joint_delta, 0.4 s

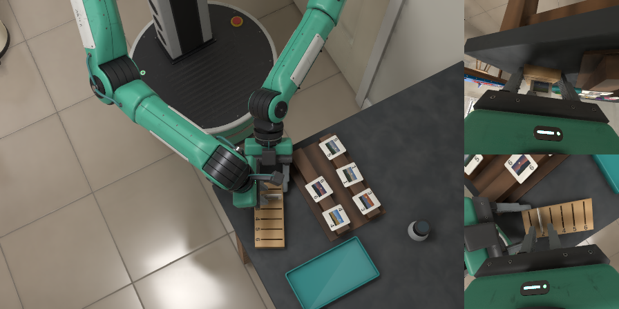R joints 36 15 -22 74 -141 87 -40, 711 -186 60, 20 32 -93, 85 -53 0, 24. L joints 50 1 -78 66 -162 46 -134, 690 -155 19, 61 -37 -70, 52 85 0, 70. Torso joints 724. Camera 1039 -405 1350, -33 15 -93, 52 85 -4

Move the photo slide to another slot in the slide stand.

R503501500506502507504500 L500500500498500499499490
